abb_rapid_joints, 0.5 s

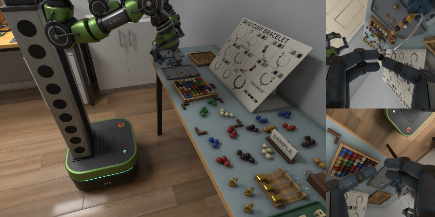R joints 21 -15 129 -4 -83 -152, 384 -306 962, 0 26 -96, -71 68 19, 13, tips 0 -16 129, 12 14 130, -12 14 130. L joints -6 5 94 30 -66 -127, 541 1 958, -6 -87 -50, 81 25 -53, 2, tips 0 10 129, 12 -11 131, -12 -8 130. Torso joints 716. Base. Camera 190 -990 1308, 20 75 -63, 97 -26 0
T_ROB_R: MoveAbsJ [20.7,-14.7,128.8,-3.6,-83.4,-152.3], vmax, fine, tool0;
T_ROB_R: g_MoveTo 12.6;
T_ROB_R: Set_thumb [0.0,-15.5,129.2];
T_ROB_R: Set_index [11.5,14.2,130.4];
T_ROB_R: Set_middle [-11.5,14.2,130.4];
T_ROB_L: MoveAbsJ [-6.0,5.5,94.0,29.5,-66.2,-127.4], vmax, fine, tool0;
T_ROB_L: g_MoveTo 2.4;
T_ROB_L: Set_thumb [0.0,10.2,129.2];
T_ROB_L: Set_index [11.5,-10.7,131.5];
T_ROB_L: Set_middle [-11.5,-7.8,129.8];
Set_torso [716.1];
Set_base [0.0,0.0,0.0];

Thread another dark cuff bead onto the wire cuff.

T_ROB_R: g_MoveTo 13.0;
T_ROB_R: Set_thumb [0.0,-15.8,129.3];
T_ROB_R: Set_index [11.5,14.4,130.2];
T_ROB_R: Set_middle [-11.5,14.4,130.2];
T_ROB_L: MoveAbsJ [-7.5,5.6,92.4,29.0,-64.3,-126.7], vmax, fine, tool0;
T_ROB_L: g_MoveTo 0.6;
T_ROB_L: Set_thumb [0.0,9.2,128.8];
T_ROB_L: Set_index [11.5,-9.5,130.1];
T_ROB_L: Set_middle [-11.5,-7.9,129.8];
Set_base [0.1,0.0,0.0];
